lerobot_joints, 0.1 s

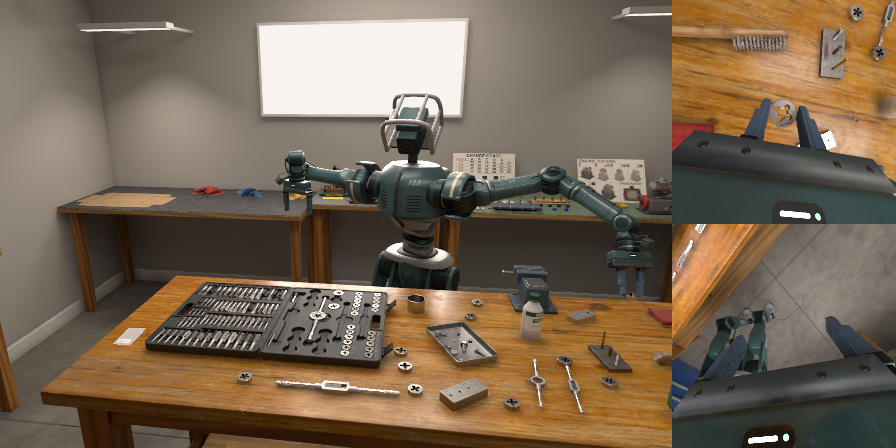R joints 136 88 -111 126 107 -109 41, 301 -368 241, 0 1 -100, 0 -100 -1, 110. L joints 64 126 -95 70 137 -46 136, 124 803 134, 46 25 -85, 48 -88 0, 37. Torso joints 453. Base. Camera 1715 897 756, -76 -58 -29, -60 80 -1
{"right_j1.pos": 136.4, "right_j2.pos": 88.1, "right_j3.pos": -111.1, "right_j4.pos": 126.2, "right_j5.pos": 107.1, "right_j6.pos": -109.1, "right_j7.pos": 40.8, "right_grip.pos": 100, "left_j1.pos": 64.0, "left_j2.pos": 125.6, "left_j3.pos": -95.0, "left_j4.pos": 69.9, "left_j5.pos": 137.2, "left_j6.pos": -46.0, "left_j7.pos": 136.0, "left_grip.pos": 33, "t1.pos": 453.0, "forward.pos": 0.0, "left.pos": 0.0, "turn_left.pos": 0.0}

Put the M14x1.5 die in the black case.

{"right_j1.pos": 136.4, "right_j2.pos": 88.1, "right_j3.pos": -111.1, "right_j4.pos": 126.2, "right_j5.pos": 107.1, "right_j6.pos": -109.1, "right_j7.pos": 40.8, "right_grip.pos": 100, "left_j1.pos": 63.7, "left_j2.pos": 125.9, "left_j3.pos": -94.4, "left_j4.pos": 70.0, "left_j5.pos": 137.1, "left_j6.pos": -46.3, "left_j7.pos": 136.2, "left_grip.pos": 26, "t1.pos": 453.0, "forward.pos": 0.0, "left.pos": 0.0, "turn_left.pos": 0.0}
